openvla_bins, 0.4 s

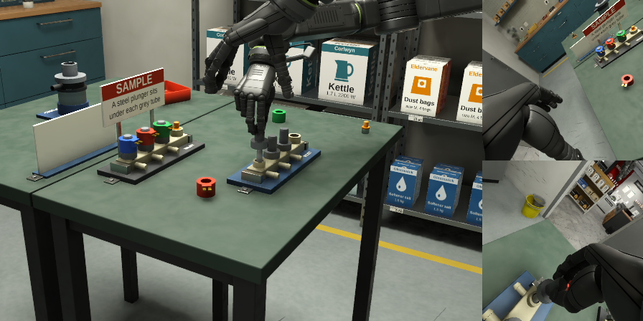R 35 -61 1050, -2 93 37, -36 33 -87, 11, tips 13 27 104, 20 50 105, 5 50 105, -8 34 48, -18 34 44. L 13 -97 741, -2 93 37, 95 13 -29, 81, tips 13 10 103, 18 -89 104, 3 -90 105, -11 -90 102, -24 -88 86. Base. Camera 447, 2 -93 -37

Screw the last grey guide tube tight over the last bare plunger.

128 128 128 129 128 127 0 128 128 128 128 128 128 128 128 128 128 128 128 128 128 128 128 128 128 128 128 128 255 128 128 128 128 128 128 128 128 128 128 128 128 128 128 128 128 128 128
